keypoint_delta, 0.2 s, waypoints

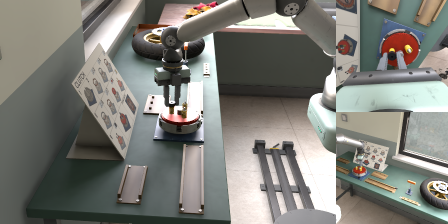R 22 593 1277, 0 100 0, 95 0 31, 24. Base. Camera 700, 1 44 90, 100 -2 0

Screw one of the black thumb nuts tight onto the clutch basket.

R499500500509500521493500484 B500500500
